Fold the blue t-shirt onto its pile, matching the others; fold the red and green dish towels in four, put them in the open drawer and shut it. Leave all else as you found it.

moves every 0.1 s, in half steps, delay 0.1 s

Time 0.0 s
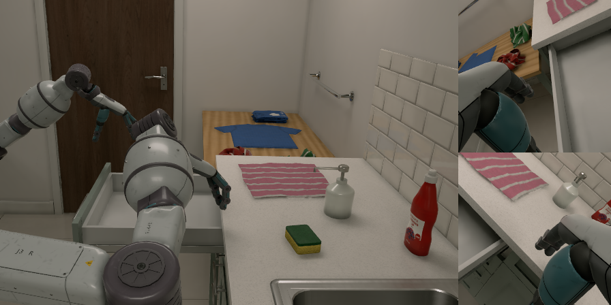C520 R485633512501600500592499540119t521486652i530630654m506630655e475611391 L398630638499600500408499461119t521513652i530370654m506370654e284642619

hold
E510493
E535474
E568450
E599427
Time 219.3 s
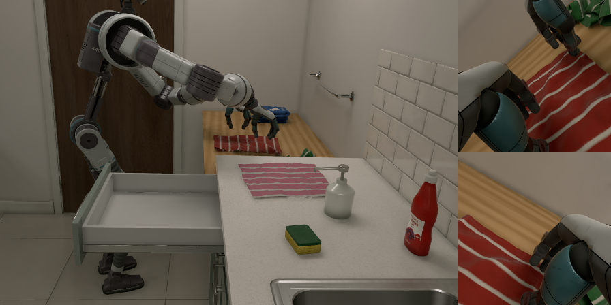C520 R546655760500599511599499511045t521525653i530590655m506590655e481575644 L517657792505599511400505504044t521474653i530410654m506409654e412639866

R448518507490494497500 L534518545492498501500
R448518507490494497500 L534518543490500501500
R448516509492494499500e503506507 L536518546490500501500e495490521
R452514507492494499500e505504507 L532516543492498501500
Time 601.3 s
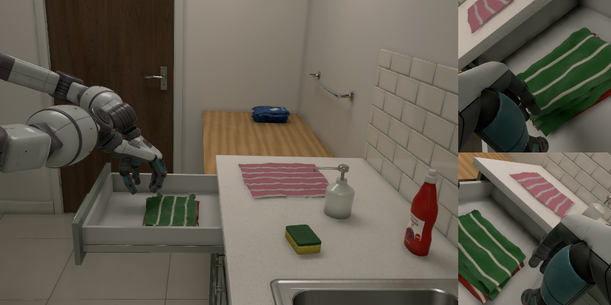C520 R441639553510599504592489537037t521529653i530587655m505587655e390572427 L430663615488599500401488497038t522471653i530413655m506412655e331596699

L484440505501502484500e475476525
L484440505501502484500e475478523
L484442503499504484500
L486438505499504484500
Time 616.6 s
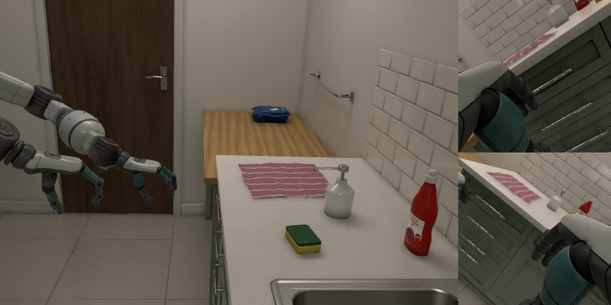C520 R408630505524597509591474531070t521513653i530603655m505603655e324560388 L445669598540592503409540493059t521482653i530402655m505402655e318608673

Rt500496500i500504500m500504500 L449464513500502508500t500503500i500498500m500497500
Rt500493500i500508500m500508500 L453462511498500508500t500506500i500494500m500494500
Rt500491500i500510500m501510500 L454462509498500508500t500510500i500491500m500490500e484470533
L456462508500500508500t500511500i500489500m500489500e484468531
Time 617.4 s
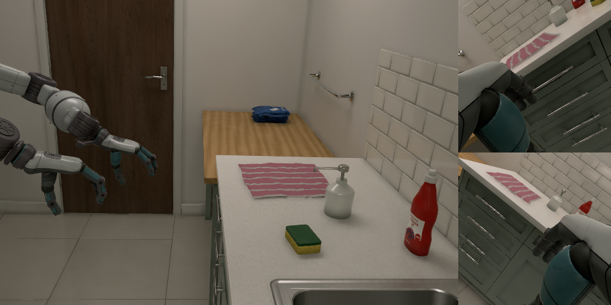C520 R408631505524597508592474531090t521503653i530613655m506613655e324560388 L424654603531595502405531494089t521496653i530387655m505387655e308598688

L457460510498500508500
L458464508500500508500
L474478505
L490494503
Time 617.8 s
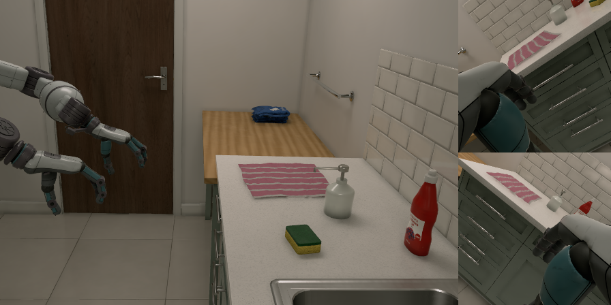C520 R408630505524597508591474531090t521503653i530613655m506613655e324560388 L415646605526596502404526493090t521497653i530387655m505387655e304592693

hold
hold
L502500500
hold
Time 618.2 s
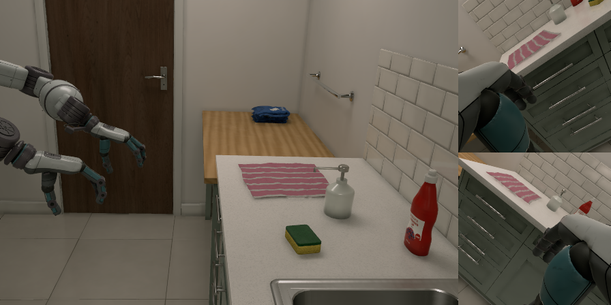C520 R408631505524597508592474531090t521503653i530613655m506613655e324560388 L414646605526597502404526493090t521497653i530387655m505387655e303592693

hold
hold
hold
hold
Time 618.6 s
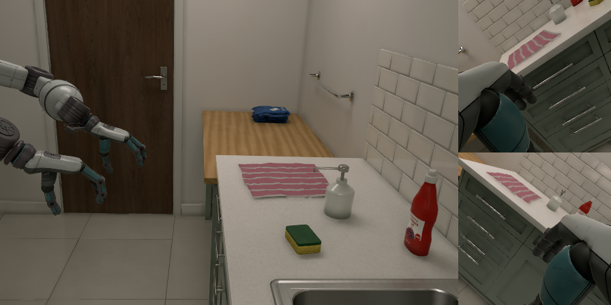C520 R408630505524597508591474531090t521503653i530613655m506613655e324560388 L414646605526597502404526493090t521497653i530387655m505387655e303592693

hold
hold
hold
hold
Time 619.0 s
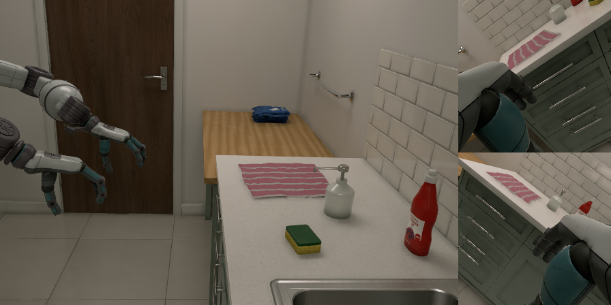C520 R408630505524597508592474531090t521503653i530613655m506613655e324560388 L414646605526597502404526493090t521497653i530387655m505387655e303592693

done
